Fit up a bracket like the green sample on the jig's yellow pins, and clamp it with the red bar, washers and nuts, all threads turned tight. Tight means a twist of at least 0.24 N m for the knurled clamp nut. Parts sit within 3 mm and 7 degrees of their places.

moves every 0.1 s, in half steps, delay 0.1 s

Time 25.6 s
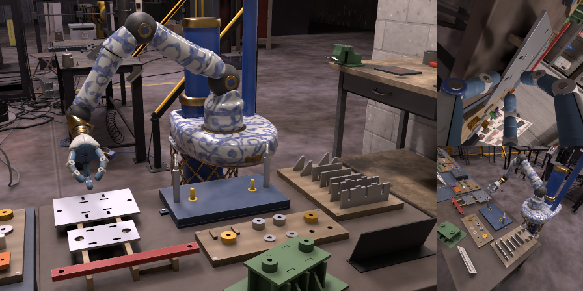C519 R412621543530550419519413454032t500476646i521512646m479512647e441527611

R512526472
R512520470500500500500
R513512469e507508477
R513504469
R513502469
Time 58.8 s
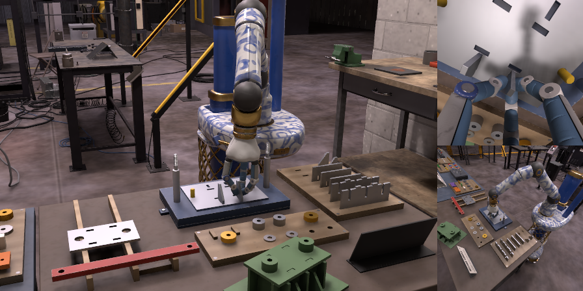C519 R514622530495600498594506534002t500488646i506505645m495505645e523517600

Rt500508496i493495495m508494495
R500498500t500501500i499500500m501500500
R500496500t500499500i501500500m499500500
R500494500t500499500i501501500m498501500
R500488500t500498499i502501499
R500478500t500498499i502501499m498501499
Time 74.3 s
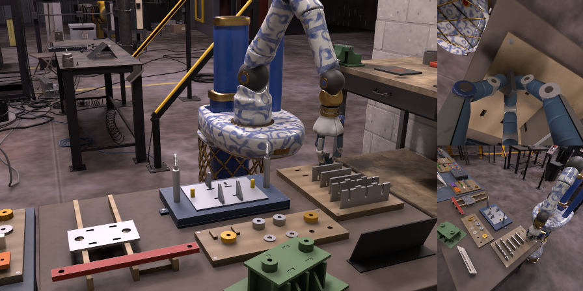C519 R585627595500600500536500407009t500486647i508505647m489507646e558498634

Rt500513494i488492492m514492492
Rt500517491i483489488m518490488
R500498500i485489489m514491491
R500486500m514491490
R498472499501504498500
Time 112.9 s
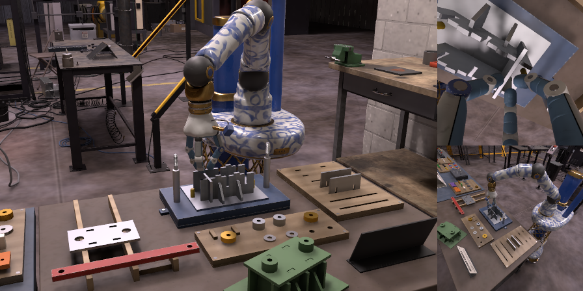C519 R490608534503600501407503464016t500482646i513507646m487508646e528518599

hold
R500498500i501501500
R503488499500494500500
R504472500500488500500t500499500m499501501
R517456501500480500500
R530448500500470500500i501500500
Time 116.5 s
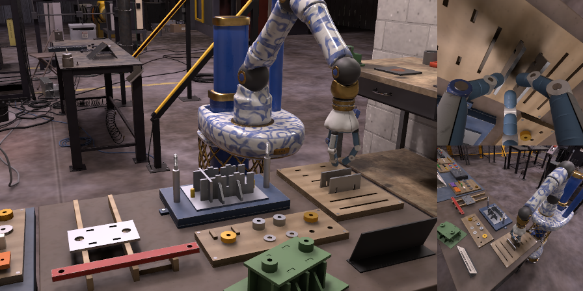C519 R585613559500600500536500407020t500482647i516509646m485509647e558505621

R498536499t500505500i496498501m505497500
R498528499t500505500i496498500m505497499
R499516502t500505500i495497500m506496500
Rt500505500i494497500m505497500
R500500500t500500499i495497500m500499500
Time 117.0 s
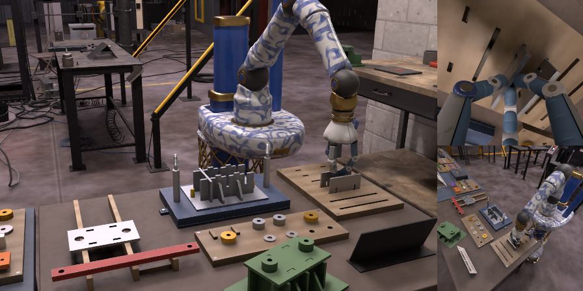C519 R585620559501600500536500407010t500487647i511507647m490506647e560507618

Rt500500499i494496499
Rt500503498i497498498m503497498
Rt500510497i492494495m510493495
Rt500515494i486491490m517490490
Rt500518491i482488487m520488487
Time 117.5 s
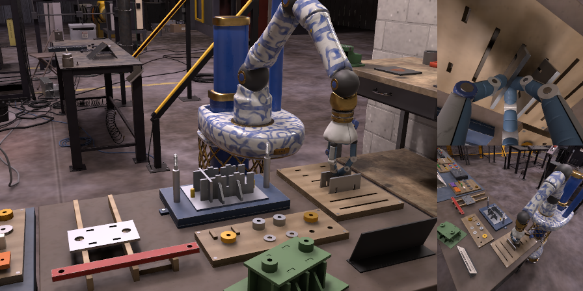C519 R585620559501600500536500407004t500487647i506505647m493505646e560508617

Ri482488487m517488488
Ri483488487
R500496500m517488487
R500484500i483489487
R500470500
R500448500497492501500
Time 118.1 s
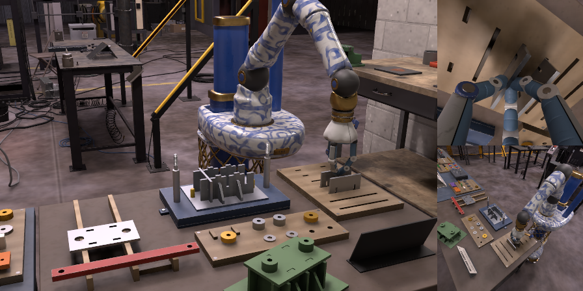C519 R585619559501600500536500407001t500488647i506505646m495505646e559507618

R500428500499480502500
R497410501500470500500
R493400501500464500500
R487398501501462503500
R484402502501460503500
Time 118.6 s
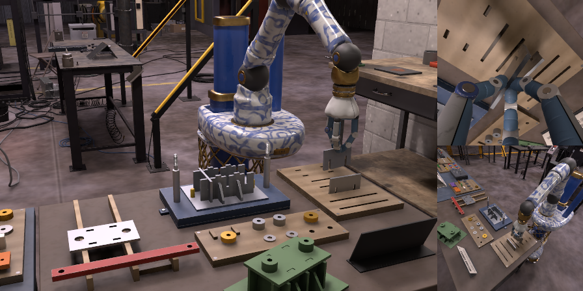C519 R584600559500600499553499415001t500488647i505505646m495505646e553501625

R475412503501460503500
R463422506502460501500
R442442510502460501500
R422462511501460503500
R405482504501460503500
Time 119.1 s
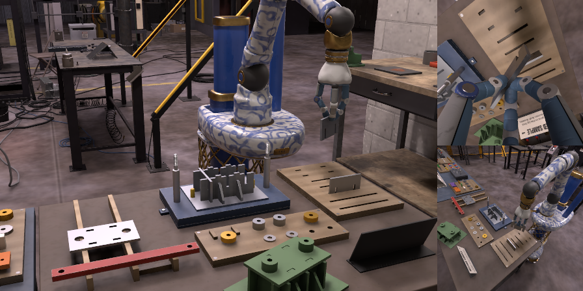C519 R576579561499600499580500440001t500488647i505505646m495505646e545495633

R396492494501460503500
R393498482501460503500
R392498473501460503500
R393498464501460503500
R395500461501460503500
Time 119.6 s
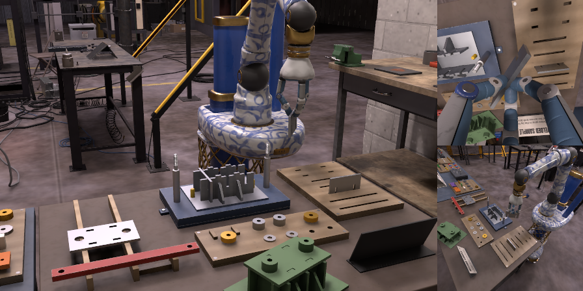C519 R549577558498600498596501472001t500488647i505505646m494505646e537493636

R400504459501460503500
R407510459498460504500e486516462
R419524464498460504500
R434540471498460504500
R452560480501460503500
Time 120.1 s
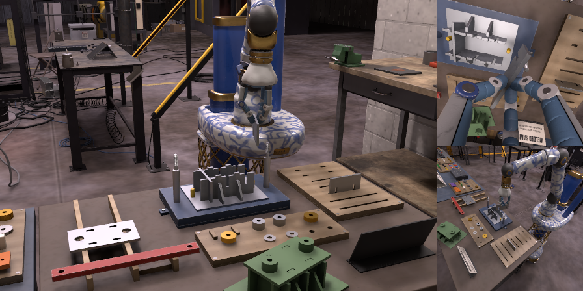C519 R524579547497600498600503508001t500488647i505505646m494505646e532497626

R469570487501464503500
R487562495499474502500
R496544498499484502500
R500522500
R500506500
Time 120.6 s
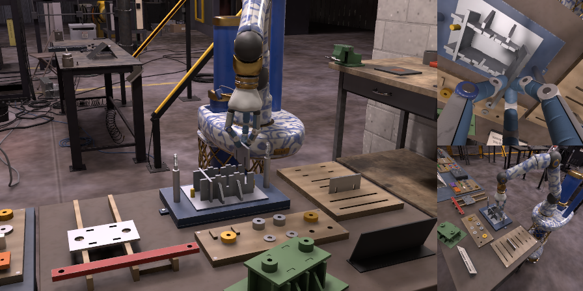C519 R516595544496600498594504535001t500488647i505505646m494505646e529501619

hold
R502498501
hold
hold
R500500500
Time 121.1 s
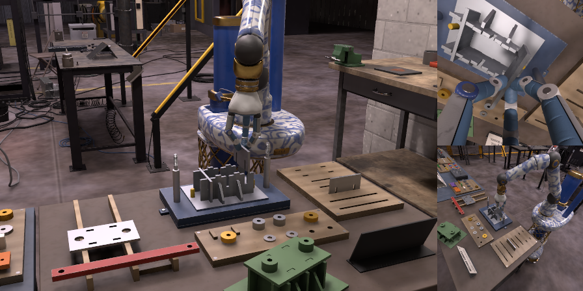C519 R516596544496600498593505535001t500488647i505505646m494505646e529501618

R500504500497498501500
R502508501
R501510503
R500510500
R500510500
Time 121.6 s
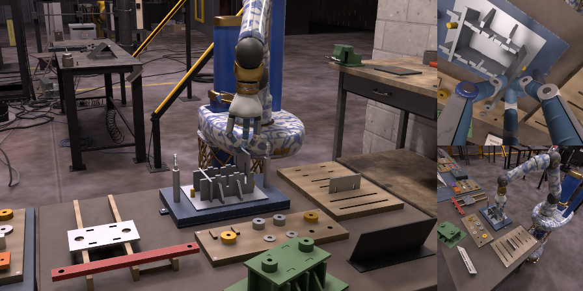C519 R516598544495600497593506536001t500488647i505505646m495505646e530501618

R500510500
R501510503
R500508500
R500508500
R500510500
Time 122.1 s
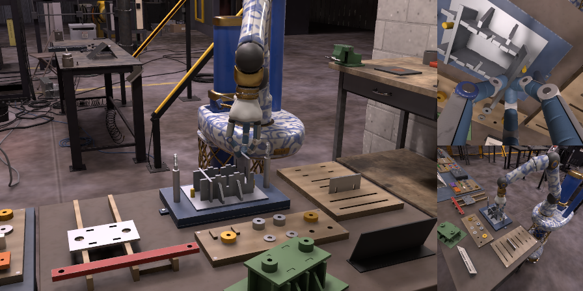C519 R517601543495600497593506536001t500488647i505505646m494505646e529502617

R499510502
R499510502
R500510500
R500510500
R500510500
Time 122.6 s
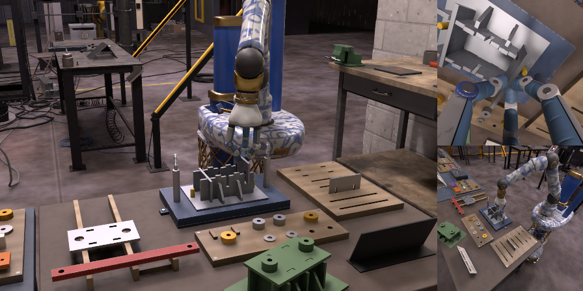C519 R516604543495600497593506536001t500488647i505505646m494505646e529503616

R500508500
R500508500
R500510500
R500510500
R500510500
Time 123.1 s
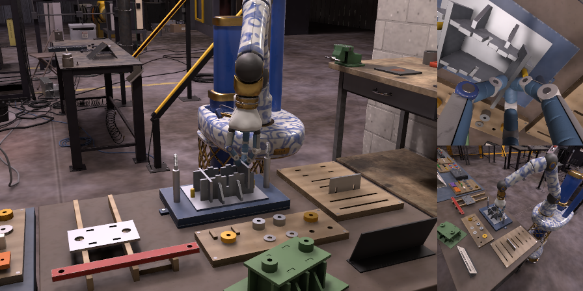C519 R516608543495600497593506536001t500488647i505505646m494505646e529504614

R501510503
R501510503
R499510502
R500510500
R500510500
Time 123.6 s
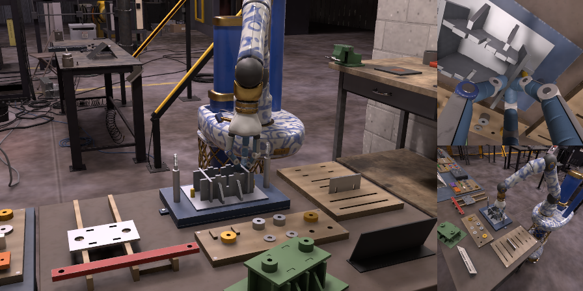C519 R516611544495600497593506536001t500488647i505505646m494505646e529504613

R500508500
R500506500
R500504500
hold
hold
